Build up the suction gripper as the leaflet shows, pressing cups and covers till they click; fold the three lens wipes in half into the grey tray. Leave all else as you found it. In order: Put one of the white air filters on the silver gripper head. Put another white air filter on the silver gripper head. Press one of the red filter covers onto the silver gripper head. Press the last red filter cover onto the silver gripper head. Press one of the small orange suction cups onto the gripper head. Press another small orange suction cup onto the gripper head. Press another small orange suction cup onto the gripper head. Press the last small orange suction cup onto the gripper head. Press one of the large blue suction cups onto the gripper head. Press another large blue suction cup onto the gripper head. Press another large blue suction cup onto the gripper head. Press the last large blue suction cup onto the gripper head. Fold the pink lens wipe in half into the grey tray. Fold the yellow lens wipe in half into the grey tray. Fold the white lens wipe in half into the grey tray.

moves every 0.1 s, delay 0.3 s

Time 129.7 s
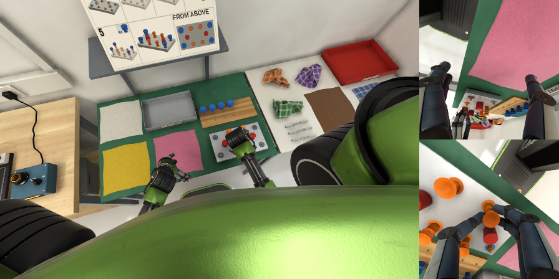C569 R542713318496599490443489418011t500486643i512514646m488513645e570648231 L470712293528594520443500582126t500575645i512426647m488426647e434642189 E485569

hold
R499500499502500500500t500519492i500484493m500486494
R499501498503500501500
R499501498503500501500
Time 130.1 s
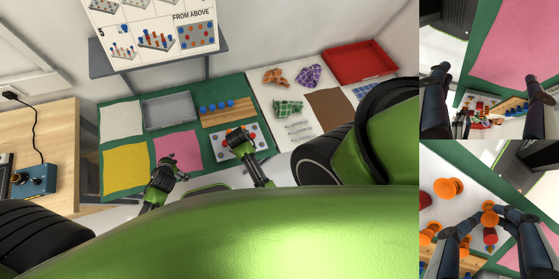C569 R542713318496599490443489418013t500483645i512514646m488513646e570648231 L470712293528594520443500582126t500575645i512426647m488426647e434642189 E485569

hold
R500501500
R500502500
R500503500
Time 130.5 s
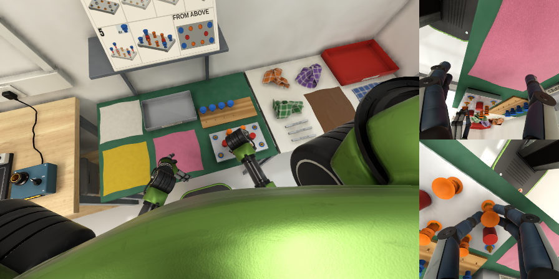C569 R542714317495600492443491418015t500483645i512515646m488514646e571648229 L470712293528594520443500582126t500575645i512426647m488426647e434642189 E485569

R500504499
R500504499
R500504499
R500505499t500521491i500481492m500483493
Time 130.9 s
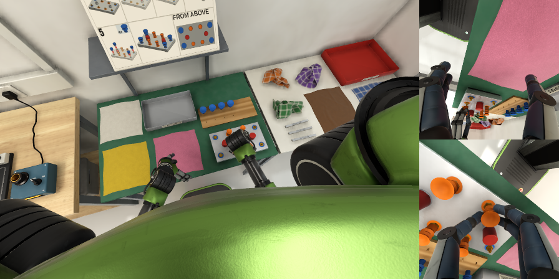C569 R542714317495600493443491418015t500483645i512516646m488515646e571648229 L470712293528594520443500582126t500575645i512426647m488426647e434642189 E485569

R500505500t500524488i500479490m500481491
R500505500t500527486i500477489m500479490
R500505500t500528485i500476488m500478489
R500506499t500522490i500480491m500482492
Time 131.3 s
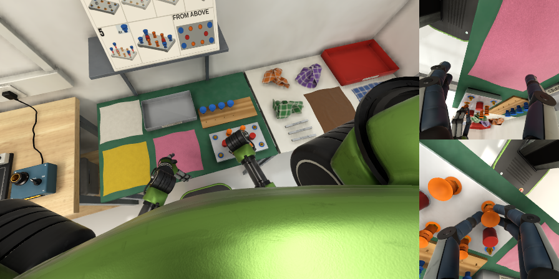C569 R542715317495600493443491418015t500483645i512515646m488514646e571648229 L469712293528594520443500582126t500575645i512426647m488426647e434642189 E485569

R500506499t500520491i500481492m500483493
R500507499t500522489i500478490m500480491
R500508499t500525487i500476489m500478490
R500509499t500527486i500475488m500477489
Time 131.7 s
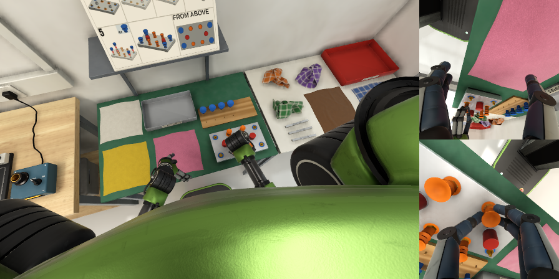C569 R542717317495600493443491418014t500484645i512516646m488515646e571648230 L470712293528594520443500582126t500575645i512426647m488426647e434642189 E485569

R500509499i500476489
R500510499t500528485i500477490m500478490
hold
hold
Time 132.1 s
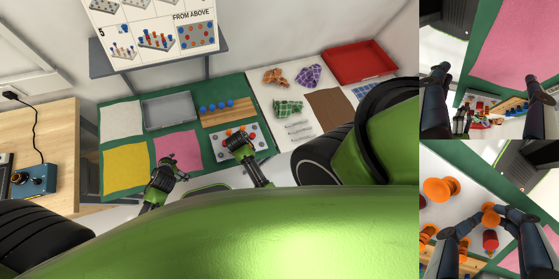C569 R542717318495600493443492418014t500484644i512516646m488514646e571648230 L470712294528594520443500582126t500575645i512426647m488426647e434642190 E485569

hold
R500508499
R500507499
R500505499
R500503499
R500501499
R500500499
R500498499
R500497499
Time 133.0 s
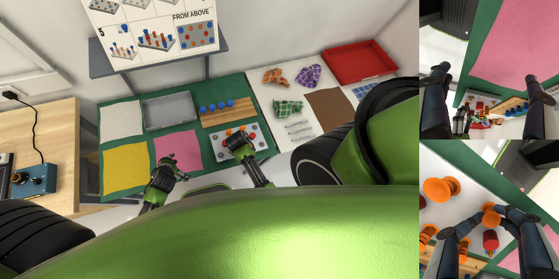C569 R542717318495600493443491418014t500484643i512516646m488515645e570648230 L470712294528594520443500582126t500575645i512426647m488426647e434642189 E485569

hold
hold
hold
Rt500515494i500488496m500488496
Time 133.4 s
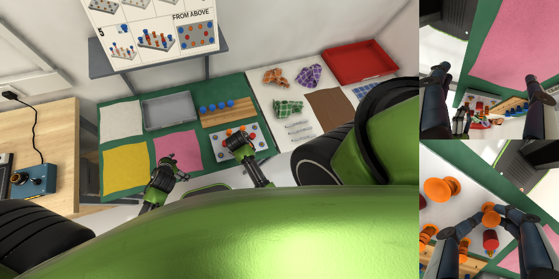C568 R536719321495600492444491418014t500484644i512516646m488515646e565650234 L463714297528594520442500582126t500575645i512426647m488426647e428644193 E485569

Rt500501500i500499500m500499500
Rt500499500i500501500m500501500
Rt500498500i500503500m500503500
Rt500497499i500503499m500503499
Rt500492500i500508500m500509500
Rt500488501i500510500m500512500
Rt500492501i500508500m500509500
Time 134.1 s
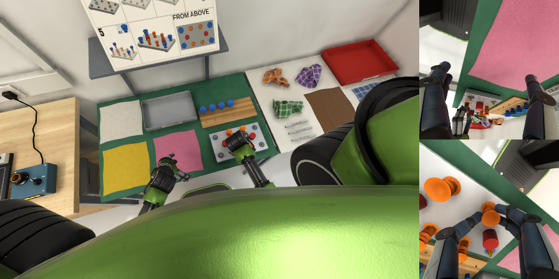C568 R536719321495600493444491418020t500481645i512519647m488518647e565650234 L464714297528594520442500582126t500575645i512426647m488426647e428644193 E485569

hold
Rm500501500
hold
hold
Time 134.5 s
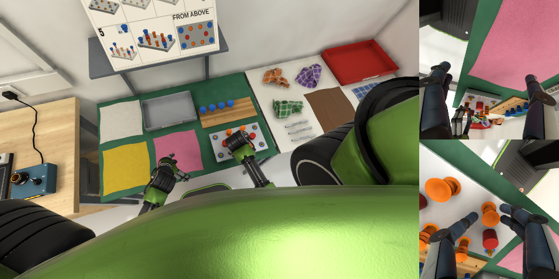C569 R542717317495600493443491418040t500471645i512528647m488528646e571648230 L470712293528594520443500582126t500575645i512426647m488426647e434642189 E485569

R500498500t500495500i500505500m500505500
R500495500
R500489500
R500484500
R500480504
R500479509500499500500
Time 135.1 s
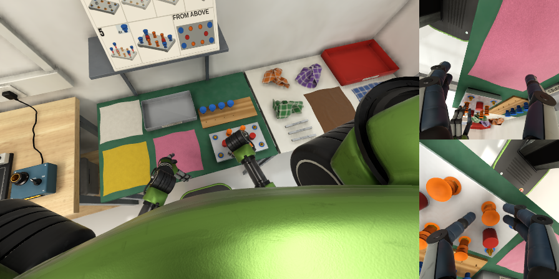C569 R542716317495600493443491418049t500467645i512533646m488533646e571648230 L470712293528594520443500582126t500575645i512426647m488426647e434642189 E485569

R499480519500497500500
R499484527500496500500
R499489533500495500500
R499494535500494500500
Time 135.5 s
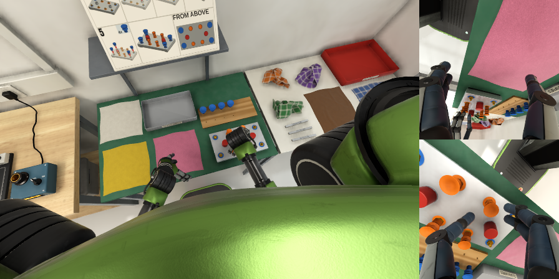C569 R542709319495600493444491418051t500466645i512534646m488534646e570648230 L470712293528594520443500582126t500575645i512426647m488426647e434642189 E485569

R499497536500494500500
R499499536500494500500
R499499536500494500500
R499499536500494500500
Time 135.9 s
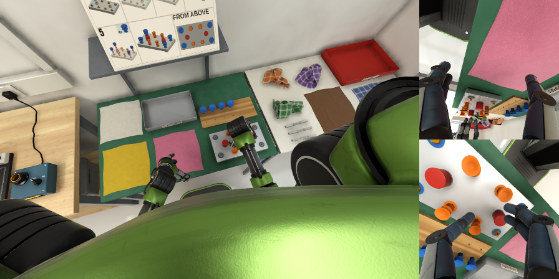C569 R541706330495600492449491414051t500466645i512534646m488534646e565650237 L470712293528594520443500582126t500575645i512426647m488426647e434642189 E485569

R499499536501494500500
R499499536501494500500
R499500536501494500500
R499500536500494500500
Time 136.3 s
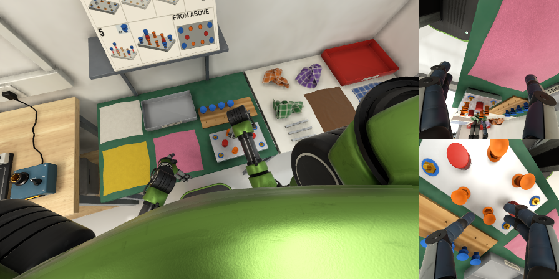C569 R541706342496600491455490411051t500466645i512534646m488534646e561653247 L470712293528594520443500582126t500575645i512426647m488426647e434642189 E485569

R499500536500495500500
R498499536501494500500
R499499536501494500500
R499499536501494500500
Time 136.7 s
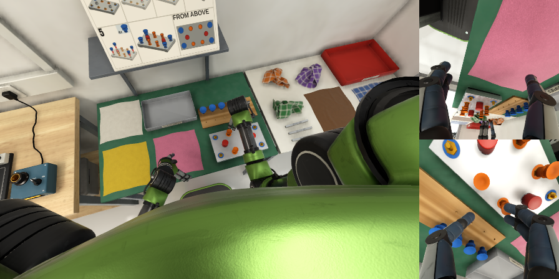C568 R534708358497600491462491408051t500466645i512534646m488534646e551656262 L464714297528594520442500582126t500575645i512426647m488426647e428644193 E485569

R499499536500494500500
R499499535500494500500
R499499535500494500500
R499499535501495500500
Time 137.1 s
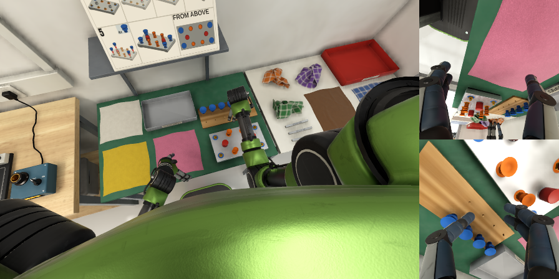C568 R534708371497600491468491406051t500466645i512534646m488534646e549655273 L464714297528594520442500582126t500575645i512426647m488426647e428644193 E485569

R499501535501495500500
R499503535501495500500
R499506533501495500500
R499510530501496500500
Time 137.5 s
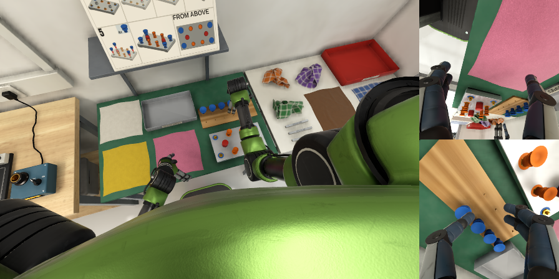C568 R533708383498600491474491404051t500466645i512534646m488534646e547653285 L464714297528594520442500582126t500575645i512426647m488426647e428644192 E485569

R499513522
R500515515
R500512509
R500509505
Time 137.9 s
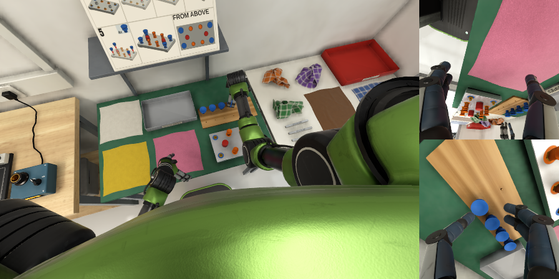C568 R533711394498600491480491402051t500466645i512534646m488534646e545650295 L464714297528594520442500582126t500575645i512426647m488426647e428644192 E485569

R500504502
hold
R500500499500500500500
hold
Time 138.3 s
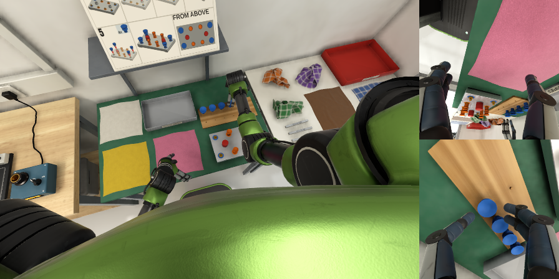C568 R533715397498600491480491402051t500466645i512534646m488534646e545648300 L464714297528594520442500582126t500575645i512426647m488426647e428644192 E485569

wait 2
R500502500
R500505501
R501508501
R501511500
R501512500
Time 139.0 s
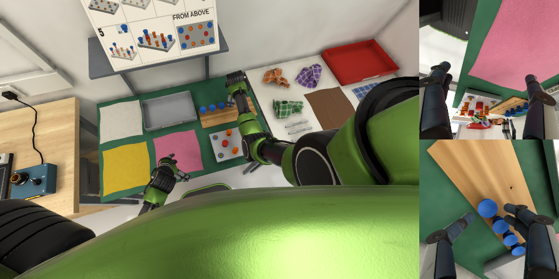C568 R533716397498600491480491402051t500466645i512534646m488534646e545648300 L464714297528594520442500582126t500575645i512426647m488426647e428644192 E485569

R500513499
R500513499
R500513499
R500511499
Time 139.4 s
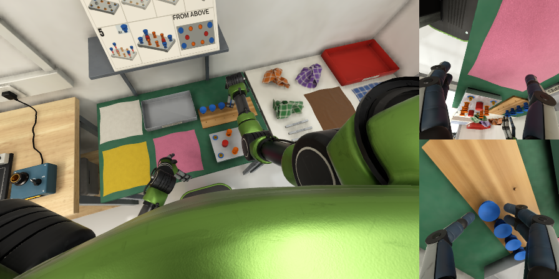C568 R533720398498600491480491402051t500466645i512534646m488534646e545648301 L464714297528594520442500582126t500575645i512426647m488426647e428644192 E485569

R500509500
hold
hold
hold
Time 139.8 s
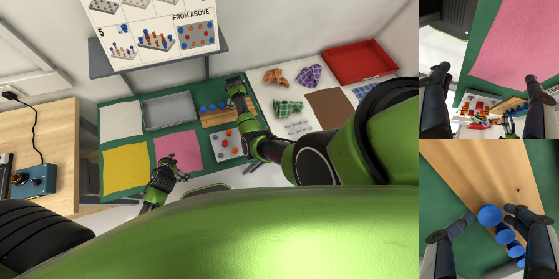C568 R533724398498600491480491402051t500466645i512534646m488534646e544647302 L464714297528594520442500582126t500575645i512426647m488426647e428644192 E485569

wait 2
Rt500504500i500496500m500496500
Ri500495500m500495500
Rt500504500
Rt500504500i500495500m500495500
Rt500504500i500495500m500495500
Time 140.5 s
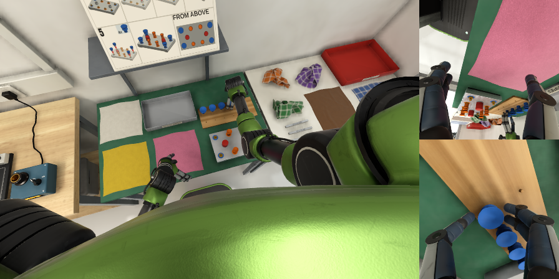C568 R533725398498600491480491402050t500466645i512533646m488533646e544647303 L464714297528594520442500582126t500575645i512426647m488426647e428644192 E485569

Rt500504500m500495500
Rt500504500i500496500m500495500
Rt500504500i500496500m500495500
Rt500504500i500496500m500496500
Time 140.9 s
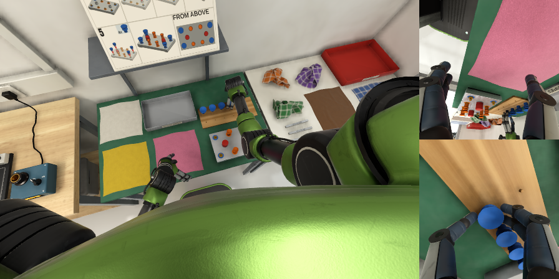C568 R533725398498600491480491402038t500471645i512527646m488527646e544647303 L464714297528594520442500582126t500575645i512426647m488426647e428644192 E485569

Rt500500501i500499500m500499500
Rt500511496i500491497m500492497
Rt500523491i500483494m500483494
Rt500531485i500476491m500477491
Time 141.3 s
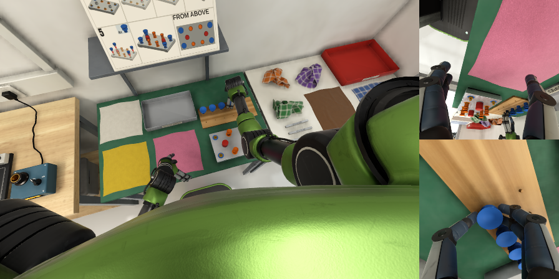C568 R533725398498600491480491402031t500475645i512524647m488523647e544647303 L464714297528594520442500582126t500575645i512426647m488426647e428644192 E485569

Rt500528486m500477491
Rt500526488i500476491m500476491
Ri500476491
Rt500523490
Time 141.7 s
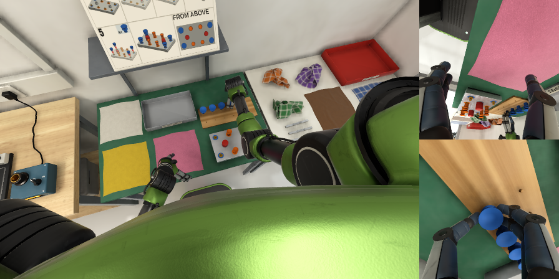C568 R533725398498600491480491402025t500479644i512522646m488521646e544647303 L464714297528594520442500582126t500575645i512426647m488426647e428644192 E485569

hold
hold
R500497499
R500494499
R500489499
